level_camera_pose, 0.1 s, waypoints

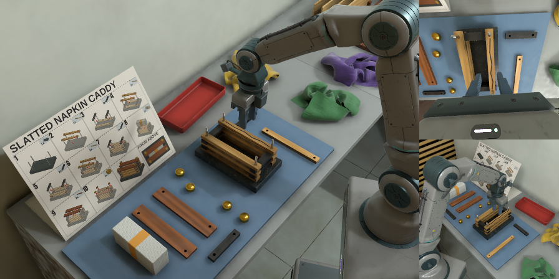R 106 927 943, -1 100 -1, 62 1 79, 36. Base. Camera 1091, 0 73 68, 100 0 0
R526732486499600499562501579036 B500500500

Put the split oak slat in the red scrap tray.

R527735487499600500563501578036
